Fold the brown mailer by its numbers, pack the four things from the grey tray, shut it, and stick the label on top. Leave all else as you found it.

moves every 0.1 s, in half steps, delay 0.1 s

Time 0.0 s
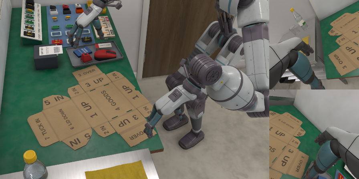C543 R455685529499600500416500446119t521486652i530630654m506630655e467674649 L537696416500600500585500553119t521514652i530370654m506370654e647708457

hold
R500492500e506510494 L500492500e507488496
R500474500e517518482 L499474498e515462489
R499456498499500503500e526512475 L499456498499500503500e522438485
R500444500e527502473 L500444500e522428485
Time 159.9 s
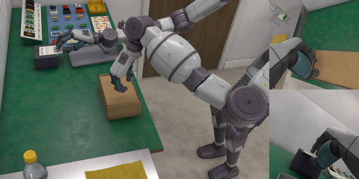C543 R418713550418554478448416486011t522542653i530573654m506572654e578700613 L501692466520595524561469573022t522464653i530421655m506421654e594658402

Rt500503500i500496500m500495500
Rt500503500i500496500m500495500
Rt500503500i500495500m500495500
Rt500503500i500495500m500495500
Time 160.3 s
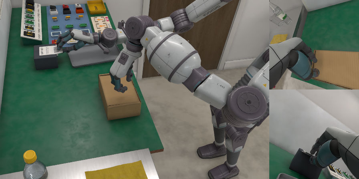C543 R418712550418554478448416486002t522545653i530567655m506567655e578700613 L501692466520595524561469573022t522464653i530421655m506421654e594658402

Rt500504500i500496500m499500500
Rt500503499i500499499m500499499
Rt501508497i500496498m500498498
Rt501512495i500492496m501495497
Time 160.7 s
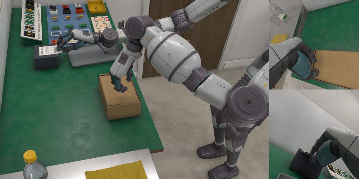C543 R418712550418553478449415486000t522546653i530567654m506567654e578700613 L501692466520595524561469573022t522464653i530421655m506421654e594658402

Rt501512496
Rm500495498
Ri499492497
hold
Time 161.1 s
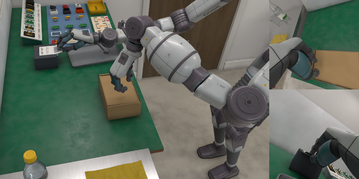C543 R418712550418553478449415486000t522548652i530566654m505567654e578700613 L501692466520595524561469573022t522464653i530421655m506421654e594658402

Rm501495498
R503496501
R504486501e505502503
R504472501t501509497e496488520
R504462501501500496500e479460555
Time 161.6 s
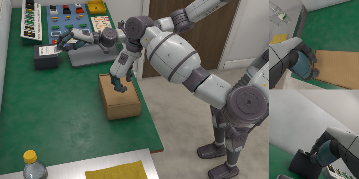C543 R418710550418554478448416486000t522549652i530565654m506565654e578699614 L501692466520595524561469573022t522464653i530421655m506421654e594658402

R501458504502500493500e464436574
R505460503503498491500
R518446499505490488500
R537438491504482486500
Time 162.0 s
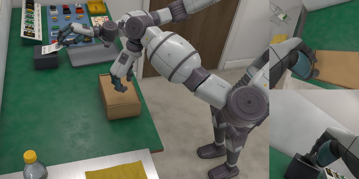C543 R419701550421558478445418484000t522549652i530565654m506565654e571684631 L501692466520595524561469573022t522464653i530421655m506421654e594658402

R554454485503472489500
R566476477502464493500
R568484475503462495500
R565482474501462496500
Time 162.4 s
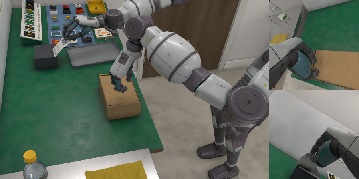C543 R432693546431563465444423470000t522549652i530565654m506565654e571671646 L501692466520595524561469573022t522464653i530421655m506421654e594658402

R563482472501462496500
R564482470501460496500
R561482468499460498500
R560486465499462498500
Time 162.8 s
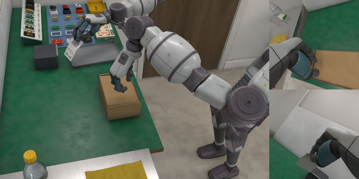C543 R446689539444565449453424455000t522549652i530565654m506565654e573663653 L501692466520595524561469573022t522464653i530421655m506421654e594658402

R558492459499462496500e496492499
R555490456497460497500e493500490
R552494451497460499500
R551498447496462499500
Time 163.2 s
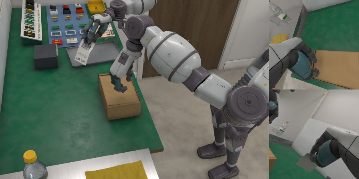C543 R461687528463566434468424443000t522549652i530565654m506565654e571662652 L501692466520595524561469573022t522464653i530421655m506421654e595658402

R549500441496462499500
R548502439494462500500
R547502435494462500500
R545504434494462500500
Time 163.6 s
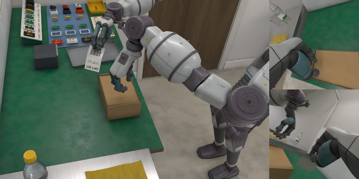C543 R472688515483563424484422439000t522549652i530565654m506565654e567666644 L501692466520595524561469573022t522464653i530421655m506421654e595658402

R545504434494462502500
R545508434494462500500
R545504434494464500500
R545504434496464499500
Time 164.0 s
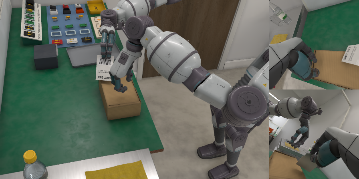C543 R483688500504559419502419441000t522549652i530565654m506565654e560670631 L501692466520595524561469573022t522464653i530421655m506421654e595658402

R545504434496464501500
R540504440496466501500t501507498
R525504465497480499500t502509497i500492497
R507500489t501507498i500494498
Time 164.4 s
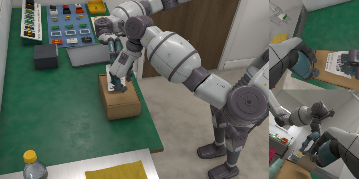C543 R491689488522556420514417446000t521549652i530565654m506565654e554671617 L501692466520595524561469573022t522464653i530421655m506421654e595658402

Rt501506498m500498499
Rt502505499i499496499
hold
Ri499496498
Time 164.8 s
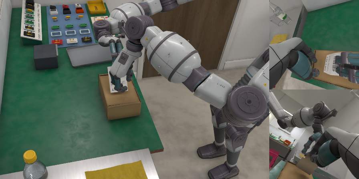C543 R491689489522556420514417446000t521549652i530564654m506565653e554671617 L501692466520595524561469573022t522464653i530421655m506421654e595658402

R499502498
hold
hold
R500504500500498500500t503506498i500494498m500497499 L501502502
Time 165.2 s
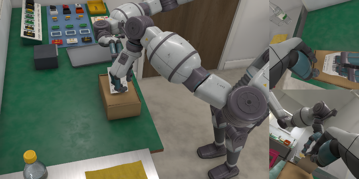C543 R491689488522556420514417446000t521549652i529565654m506565654e554671617 L501692466520595524561469573022t522464653i530421655m506421654e595658402

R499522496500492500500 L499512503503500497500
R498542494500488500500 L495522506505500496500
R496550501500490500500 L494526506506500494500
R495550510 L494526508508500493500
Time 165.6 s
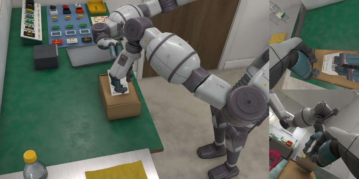C543 R491695488527556422517417447000t521548652i530564654m506564654e553673611 L500695467522594526560466572022t522464653i530421655m506421654e594660404

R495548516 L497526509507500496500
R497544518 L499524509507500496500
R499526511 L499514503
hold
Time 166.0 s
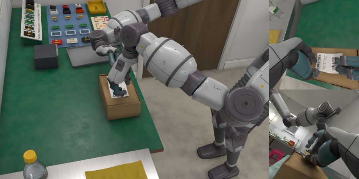C543 R491705492528556422518417447000t521548652i530564654m506564654e554675610 L500700469526591531558459570022t522464653i530421655m506421654e594662406

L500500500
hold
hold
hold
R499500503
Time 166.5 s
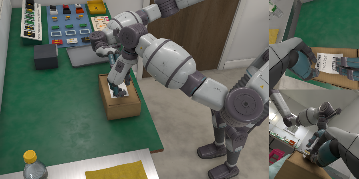C543 R491705491528556422518417447000t521548652i530564654m506564654e554675610 L500700469526591531558459570022t522464653i530421655m506421654e595662406

hold
hold
hold
L495514516501500497500
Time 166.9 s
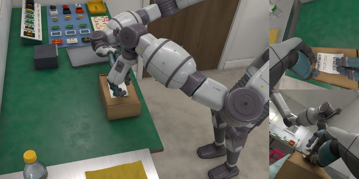C543 R490705492528556422518417447000t521548652i530564654m506564654e554675610 L500701469526591531558459570022t522464653i530421655m506421654e595662406

L490528530505500496500
L490532528
L493526517501500497500
Rt504507498m500499499 L498522507
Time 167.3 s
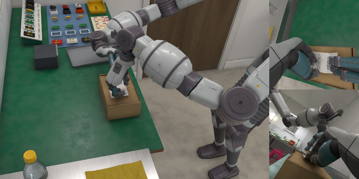C543 R490705492528556422518417447000t521548652i530564654m506564654e554675610 L498707474529590533557456569022t522464653i530421654m506421654e593665410

L501520502
R501494497 L503514501
R503492495t504508498m500496499 Li500497501
R501494496t504507498i500496499m500497499 Li500495502
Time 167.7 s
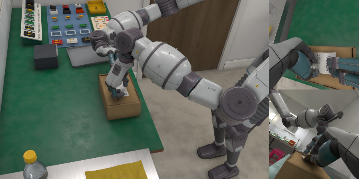C543 R491704491527556422518417447000t522548652i530564654m506565654e554675610 L498708474528590533558457569020t522464653i530424654m506422654e593666411

R499498498 Lm500498501
Rt503508498 Li500494502
Rt503507498 Li500493502
Li500492502m500497502
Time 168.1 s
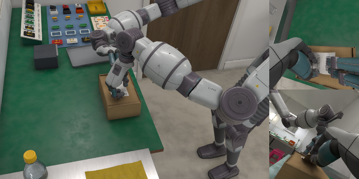C543 R491704491527556422518417447000t522548652i530564654m506565654e554674610 L498708474528590533558457569020t522464653i530424654m506422654e593666410

hold
Li500491502
R497500497 Li500490502m500497501
L501512502
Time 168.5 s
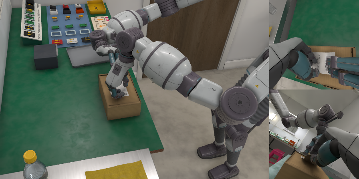C543 R491704491528556422518417447000t522548652i530564654m506565654e553674610 L498707474528590533558457569021t522464653i530424654m506421655e593666411

Li500490502m500497501
R497502499 Li500489502
hold
Rt501504499i500498499m500498499 Li500488502
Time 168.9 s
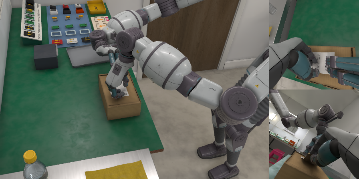C543 R491704491528556422518417447000t522548652i530564654m506565654e553674610 L498707474528590533558457569021t522464653i530423654m506421654e593666411

Rt499500500i500499500m500499500 Lm500497501
Rt500499500i500501500m500501500 Li501488503
Ri500501500 Li501487503m500497501
Rt500499500i500502500m500502500
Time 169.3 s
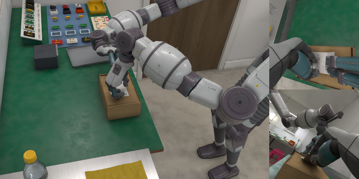C543 R491704491528556422518417447000t522547653i530565654m506566654e553674610 L498707474528590533558457569021t522464653i530423654m506421654e593666411

R497502499t500498500m500502500 Lm500497501
Rt500494500i500505500m500505500 Li501486503
Rt500489500i500511500m500510500
Rt500487500i500511500m500510500
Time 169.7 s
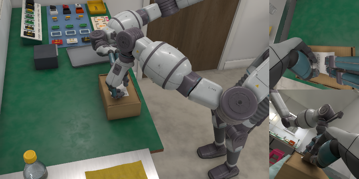C543 R491704491528556422518417447014t521539653i530573654m506574654e553675610 L498707474528590533558457569022t522464653i530422654m506420654e593666411

Rt500488500 Li500486503
Li500485503
hold
R496500501 L500516500
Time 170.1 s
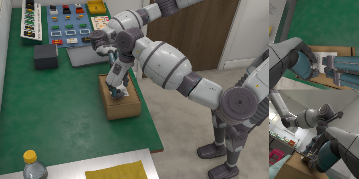C543 R491704491528556422518417447028t521530652i530578654m506578654e553675610 L498707474528590533558457569022t522464653i530422654m506420655e593666411

R495498506t501500501 L500522500i501485503
R495496510t501502501 L500524500i501484503e503502497
R493498517t501503501 Lm500498501
R490500522t501504500 Li501482503
